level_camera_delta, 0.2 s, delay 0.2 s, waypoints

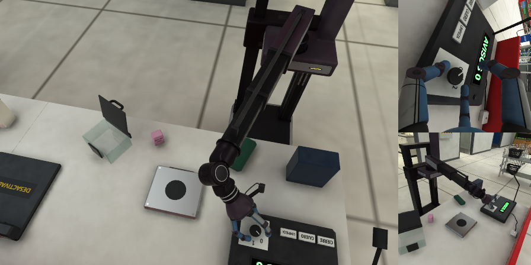R 190 857 216, 59 65 -48, -29 -38 -87, 62, tips 0 -39 147, 33 19 146, -34 20 146. Camera 952, 0 82 57, 100 0 0

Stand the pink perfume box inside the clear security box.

R500455500500500500500t500500500i500500500m500500500
